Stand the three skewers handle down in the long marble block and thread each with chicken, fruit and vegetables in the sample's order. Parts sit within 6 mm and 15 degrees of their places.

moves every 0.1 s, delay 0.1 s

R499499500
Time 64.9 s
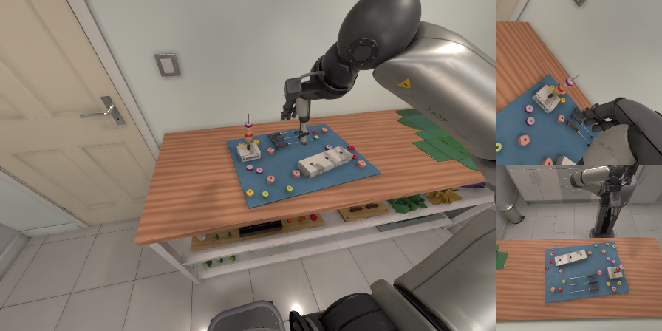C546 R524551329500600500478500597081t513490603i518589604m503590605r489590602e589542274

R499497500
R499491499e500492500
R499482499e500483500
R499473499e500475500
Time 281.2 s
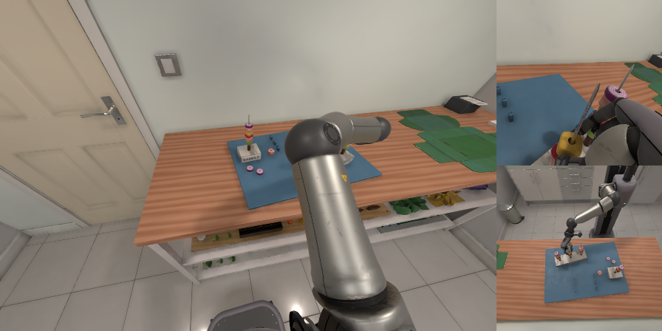C546 R586601380466587536574501568014t512520604i514556606m505538553r491536548e526546305

Rt500496500m500500505r501498505
Rt500499500m500500505r501498506
Rm500500505
R500497499t501497500i500504500m500499504r500500503
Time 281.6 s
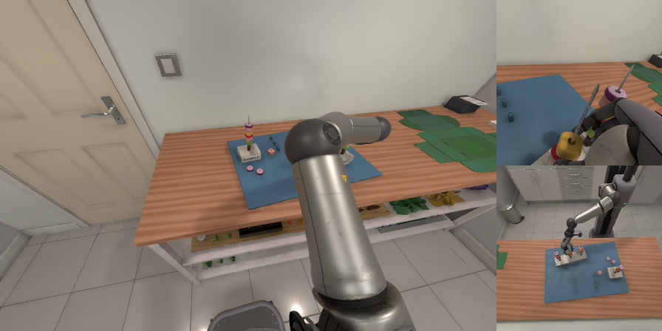C546 R586601380466587536574501568020t512517604i513562606m505537559r492534554e526546305

R502488496t501496500i500505500m500499503
R504475493t500496500m500500502
R506457489e499484491
R505444487e498480488
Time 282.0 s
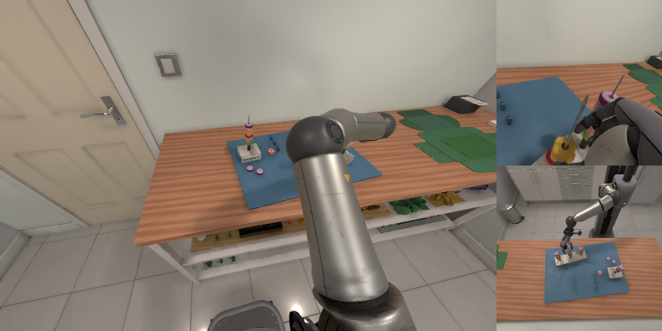C546 R587592377466587536574501568026t513513604i513566606m505537562r492534555e526543304

R498437489e494479486
R488440493e490481486
R471455502500499500500e481489488
R456474510500498500500e474498491
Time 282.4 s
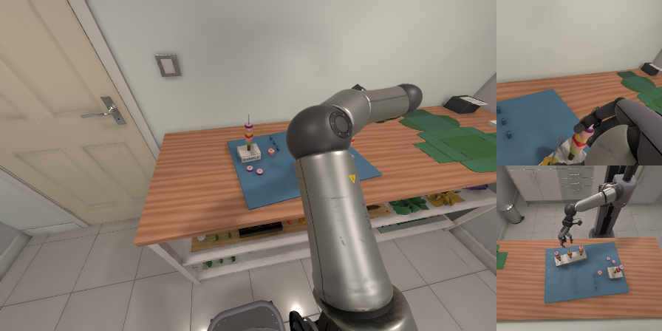C546 R582574376466587536573501568027t512512604i513566606m505537562r492534555e522536299

R445495518500496500500e470506494
R439510523500494500500e469512497
R439522524500493500500
R440530524500492500500
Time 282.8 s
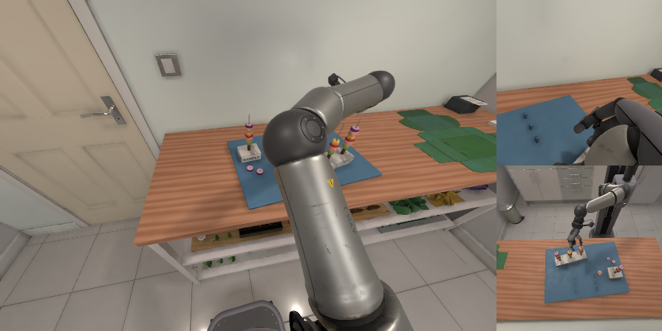C546 R563577384464587534569501573027t512512604i513566606m505537562r492534555e513539298

R443537522501492500500
R446542520500492500500e484513500
R450546519500493500500e493506500
R453549518500493500500e502501502
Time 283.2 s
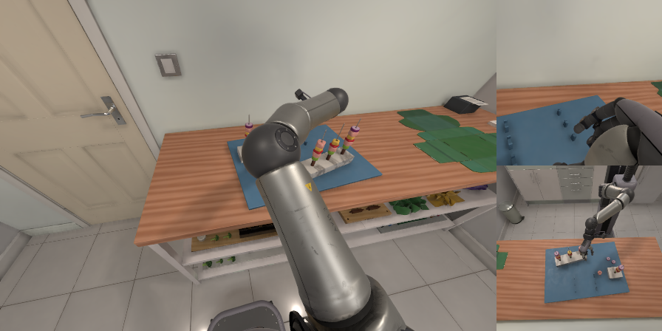C546 R547590390461587531563501578027t512512604i513566606m505537562r492534555e507544298

R458553516501493500500e509501505
R463556514501492500500e516503509
R470558512500493500500e522506513
R476556510500493500500
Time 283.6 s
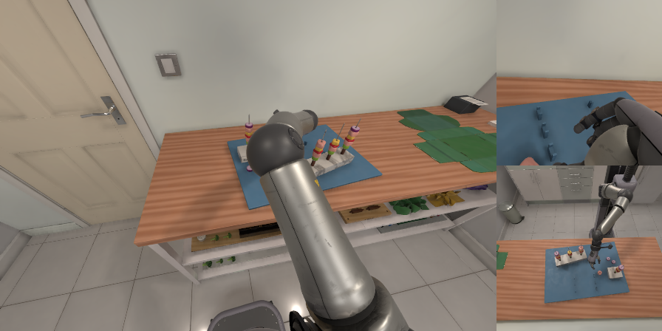C546 R533612396458587527555500584027t512512604i513566606m505537562r492534555e511545300

R484547506
R490536503
R495520501
hold
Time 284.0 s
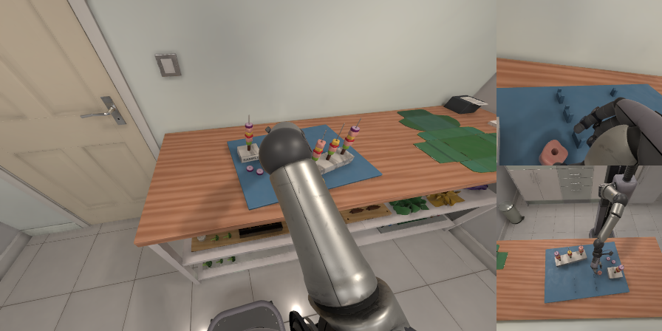C546 R530623398458587526552500585027t512512604i513566606m505537562r492534555e515550304

hold
R499499499
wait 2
R497504500
R495509501
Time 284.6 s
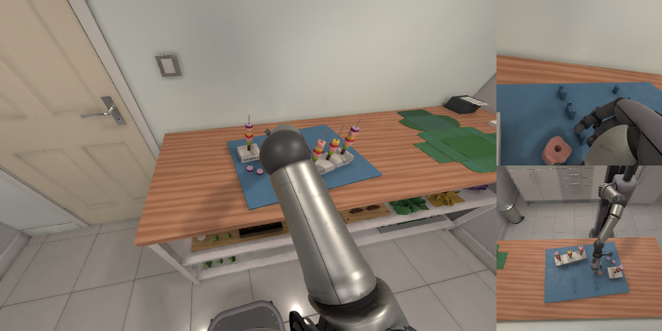C546 R529625398458587526552500585027t512512604i513566606m505537562r492534555e515551305

R493514502501499500500
R493515502t500505500i499496500
R495512502i499495500
R496508501t500505500i500494500
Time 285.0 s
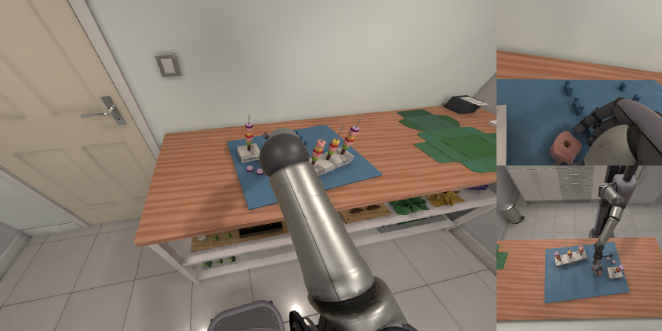C546 R527629399457587526552500586022t512516604i512563606m505537562r492534555e515554306

Rt500504500i500494500
R498501500t500504500i500494500
Rt500504500i500494500
R500497499t500504500i500493500
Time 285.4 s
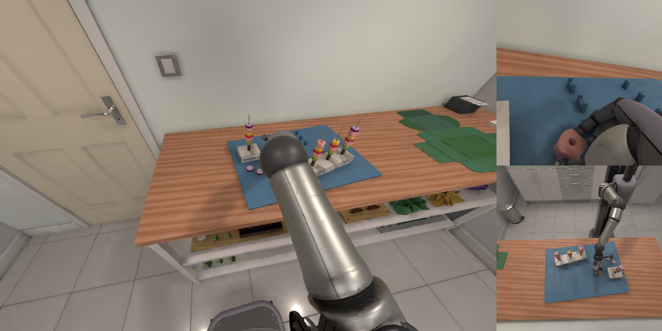C546 R527630399457587526552500586016t513519605i512558606m506537562r492534555e515555306

R501488498t500504499i501494498
R504476497t501511497i502489496m500500497r500500498
R509459495500499500500t502516496i503485495
R516447493500498500500t501516496r500500498e502472488
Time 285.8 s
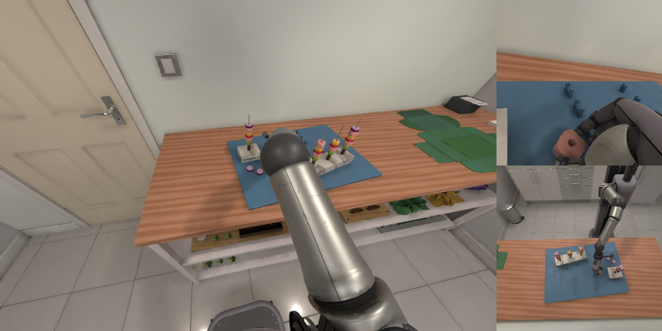C546 R528624399457587526551500586014t513520604i513555605m506537560r492534554e515551305

R524440491500497500500t501516496m500500497r500500498e506469487
R531440489500497500500r500500498e509470487
R535441487500497500500i501485495m500500497r500500498e514471488
R539443486500497500500e517473488
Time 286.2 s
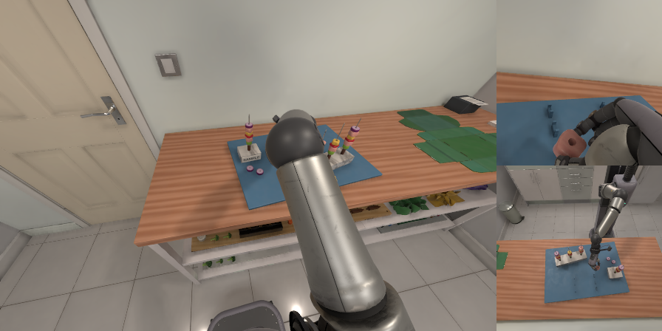C546 R539602395456586525548500588013t513521604i513555605m506537557r492534551e518540301

R541445485500497500500t502515496m500500498r500500498
R544448484500497500500
R548452483500496500500m500500498r500500498
R552457481500496500500
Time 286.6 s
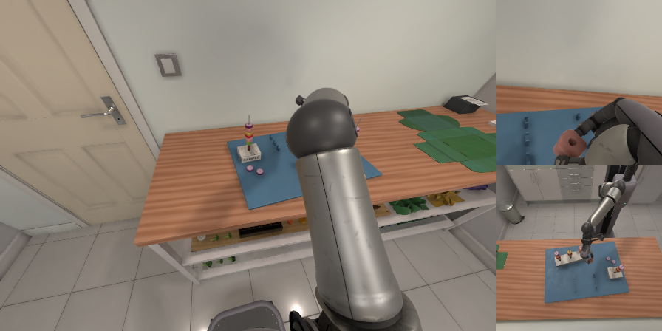C546 R552587391455586523545500589013t513521604i512555605m506537555r492534549e526532297

R555464480500496500500m500500498r500501498
R558471479500497500500e537493495
R558478479500497500500e538498497
R555485480500497500500
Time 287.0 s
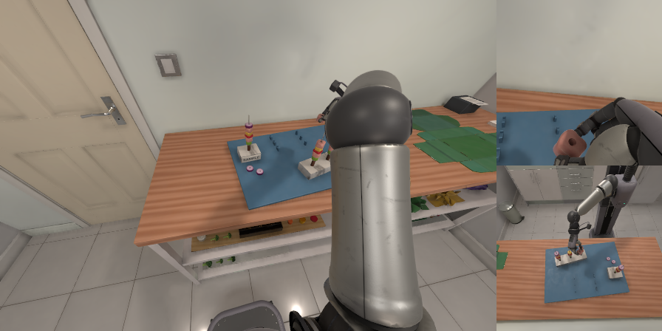C546 R571576384454586521541500591013t513521604i512555605m506537553r492535548e538529295

R545491484t501515496m500501499r500501499
R534496488
R519498493
R508499496
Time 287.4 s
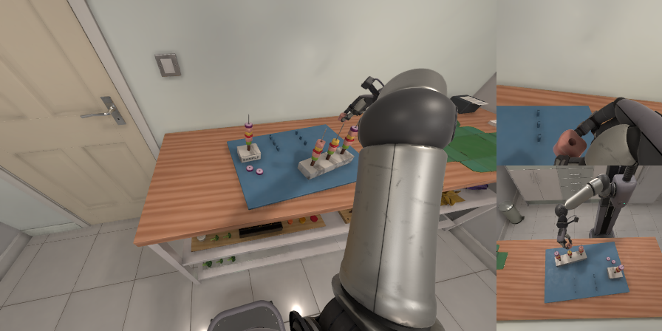C546 R585574380454586520540500592014t513521604i512555605m506538552r492536547e548530294

hold
hold
R500502499t501517495i503483495
R500505499499500499500t501519495i503482494
R500508499t501519494
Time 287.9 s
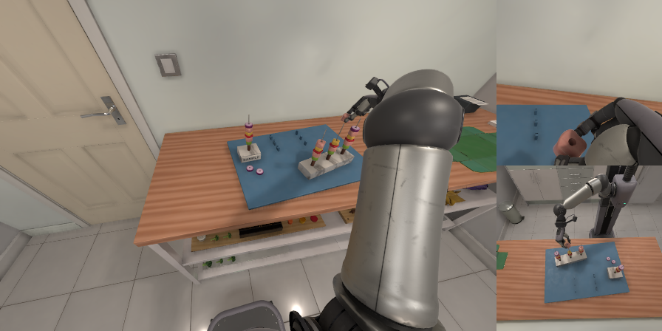C546 R586575380454586520540500592013t513521604i513555605m506538552r492536547e548530294

R499510499
R499514499i503481493
R499519499
R499527499
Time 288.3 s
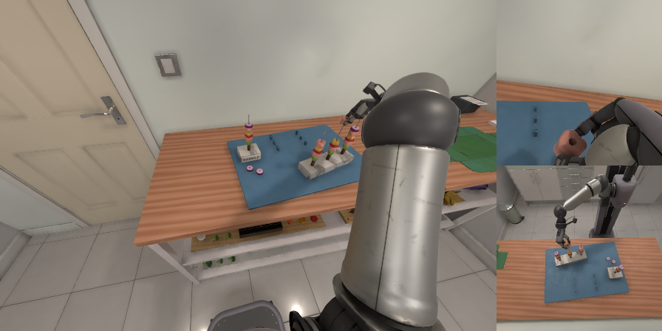C546 R586578380454587519540500592013t513521604i512555605m506538552r492536547e549530295

R500534499500500500500e502508506
R499539499e503509507
R499539500e504510508
R499533500e504509506
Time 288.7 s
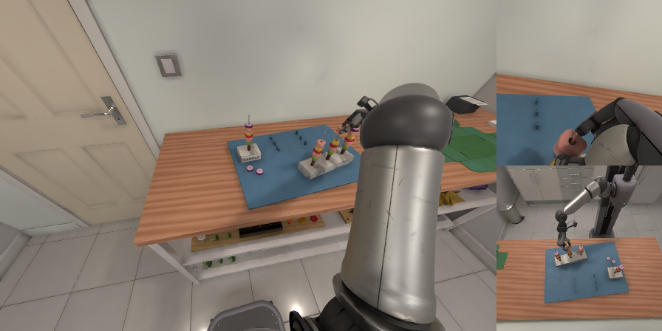C546 R586590380454587520540500592013t513521604i513555605m506538552r492536547e550533297

R499524499
R500515499
Rt500514496i502486495
Rt500505499i501495499
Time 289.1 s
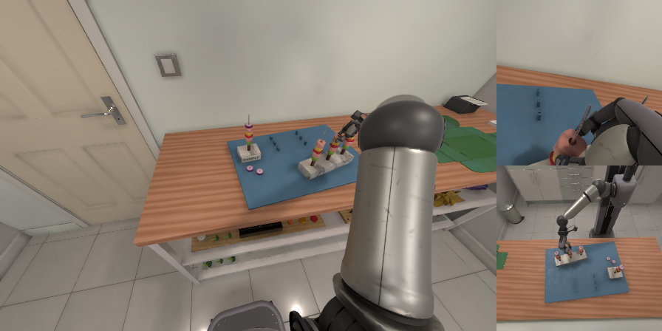C546 R586596380454587520540500592013t514521604i513555605m506538552r492536547e551535298

R499503500t500499500i500501500
Rt500498500i500502500
Rt499497500i500503500
Rt499497500i500504500
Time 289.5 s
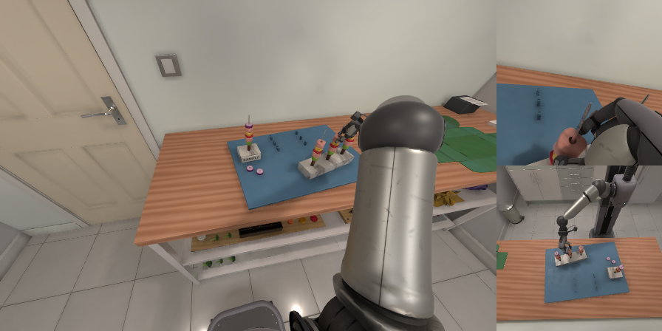C546 R586597380454587519540500592017t514518604i513558605m506538552r492536547e551535298

Rt499496500i500506500m500499504r500499504
Rt499498500m500499505
Rm500500505r500500505
Rm500500505r500499505
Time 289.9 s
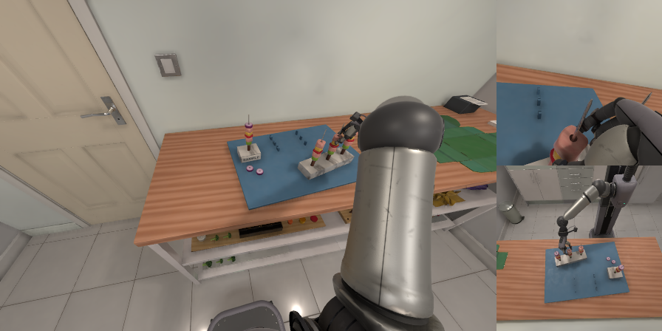C546 R586597380454587519540500592023t513515604i513563605m506537557r492535551e551535298

Rm499500505
R499493499t500497500i500503500r500499503
R499482499
R497467499500498500500m500500501
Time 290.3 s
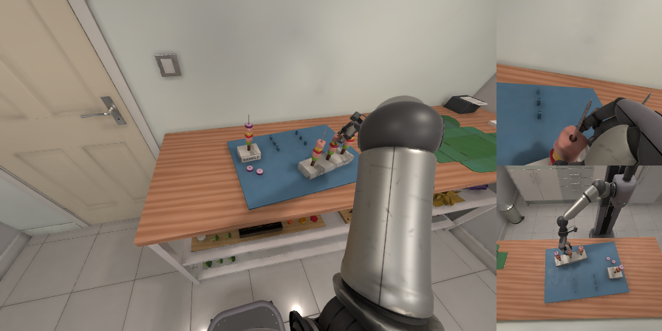C546 R586595380454587519540500592026t513513604i513565605m505537561r492534555e550534297

R493452500500495499500
R483447503500492498500
R470452507500489498500e487494498
R456468512500488497500
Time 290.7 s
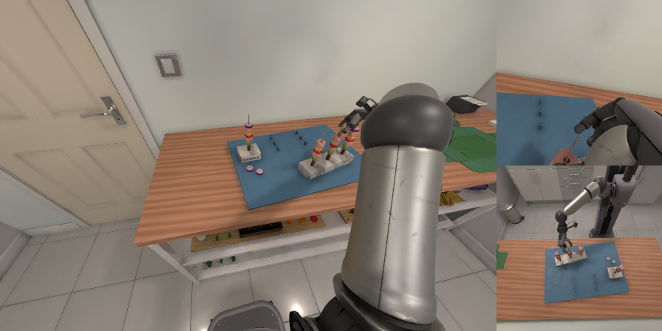C546 R581579381454588516532500595027t512512604i513566605m505537562r492534555e548531295

R445489515500487497500
R438508514500486497500
R437521511500486498500
R439530505500486498500e473505505
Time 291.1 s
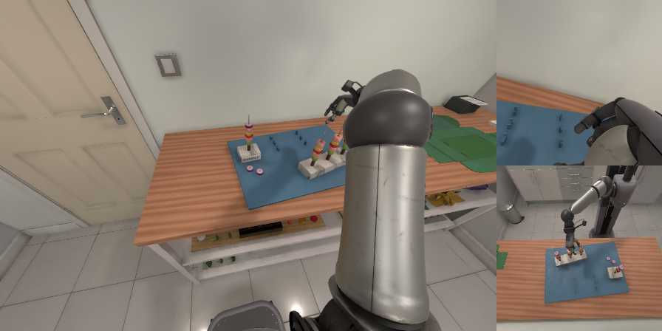C546 R562579385455589508517499599027t512512604i513566605m505537562r492534555e540531296

R442535499500486497500
R445539492500486497500
R447542487500486497500
R451545482500486497500
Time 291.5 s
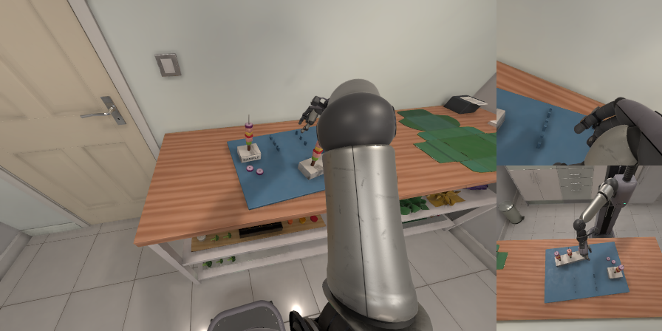C546 R545590385457590502503499600027t512512604i513566605m505537562r492534555e531532297

R454546479500486497500e483502500
R456547476500486497500e484504501
R457548475500486497500e485506502
R458548476499487498500e487509504
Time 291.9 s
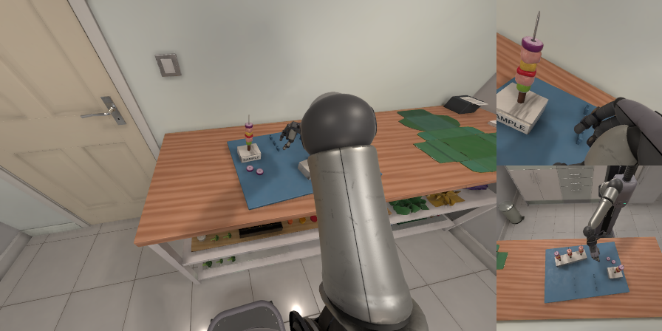C546 R530606378461592495486499599027t512512604i513566605m505537562r492534555e526533297

R461546478499488498500
R467540482500490498500
R474532487
R483521491
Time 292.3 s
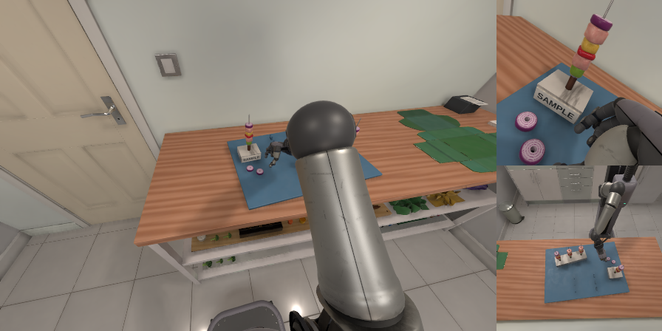C546 R517622371464593490473500596027t512512604i513566605m505537562r492534555e523536299

R491511495
hold
hold
hold
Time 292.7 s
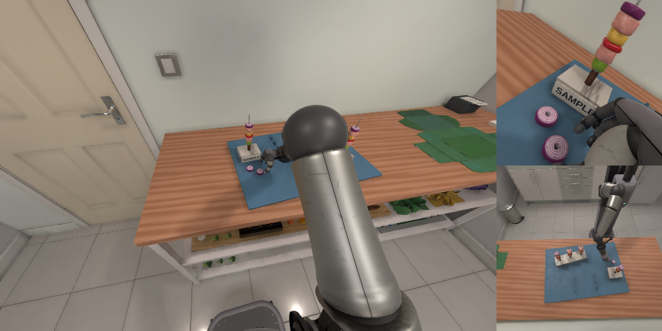C546 R514626370464593490472500596027t512512604i513566605m505537562r492534555e522537300

R497503499
R495506498499500500500
R493510497
R493511497t500505500i500496500
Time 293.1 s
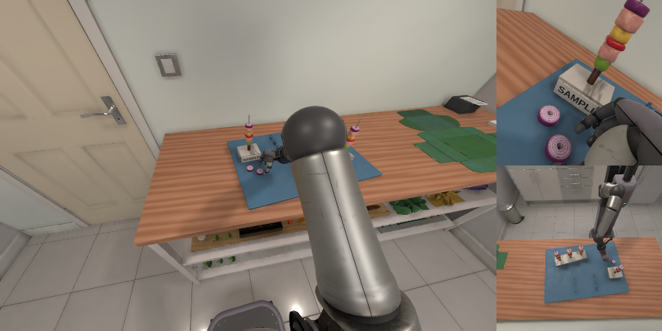C546 R513628369464593489472501596027t512512604i513566605m505537562r492534555e522538300

R494510498t500506500i500495500
R496507498i500495500
Rt500504500i500495500
Rt500503500i500496500
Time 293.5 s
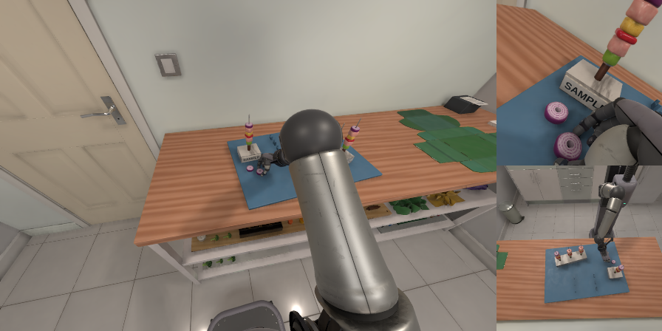C546 R512631369464593489472501596018t513518604i513561605m505537562r492534555e522539301

Rt500503500i500496500
R500498499t500503500i500495500
R501489500t500499500i500499500
R504477502t500505499i500495499e497491494
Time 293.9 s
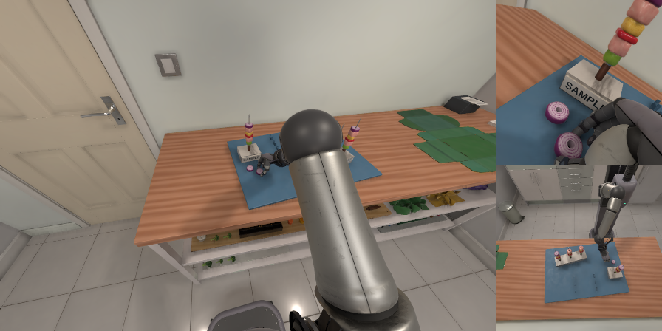C546 R512629369464593489472501596017t513519604i513559606m505537562r492534555e522539301

R512462508t501509498i501492498m500500497r500500497e500487492
R522453514t501505499i501496499e504488493
R532449520t501505499i501495499e512492497
R539451524t500505499m500500497r500500498e517497501
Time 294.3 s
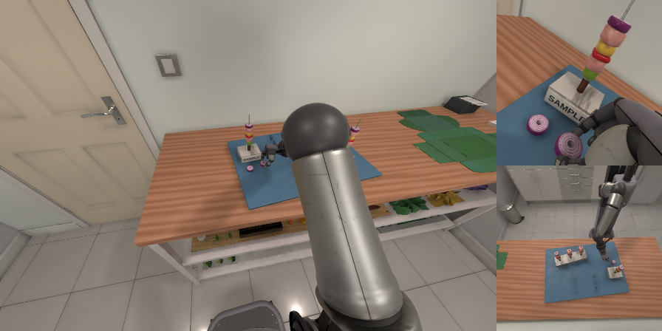C546 R518617373464593489472501596015t513520604i513558605m505537559r492534552e523535299

R544454526500506500500r500500498e519500503
R547457525500512500500m500500497r500500498e517500503
R550457521500516500500e516498501
R551457517501518500500e515497499
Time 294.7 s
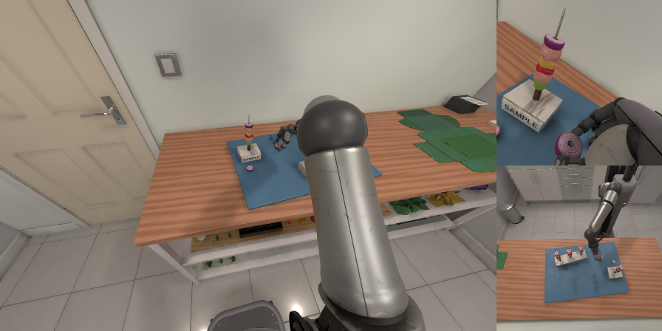C546 R534602382463593492482501598015t513520604i513558605m505537556r492534550e529535299

R552457510501519500500
R553457504501519500500
R554457497500518500500
R554458492500515499500
